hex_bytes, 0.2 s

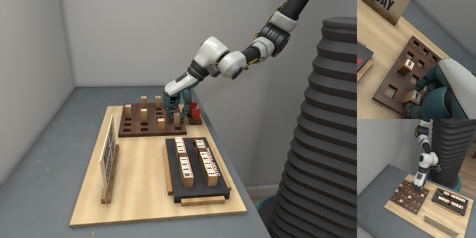R 3 340 703, 0 100 0, -99 0 -12, 9, tips 15 30 124, 15 63 126, 6 44 74, -10 40 66, -22 39 59. Base. Camera 387, 1 45 89, 100 -3 0

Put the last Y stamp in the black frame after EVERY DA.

800800800800800800FFF80D87D7DD81B78F7DA8017FF7D88018017DF8098007E4800800800
